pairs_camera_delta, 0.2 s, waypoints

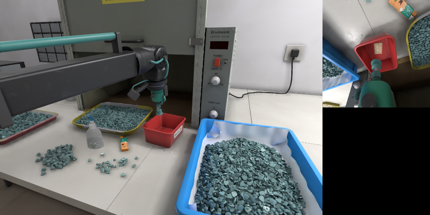R -6 21 645, 8 87 48, -84 -20 50, 40. Camera 373, -1 -93 -37

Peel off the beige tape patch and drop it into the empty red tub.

done
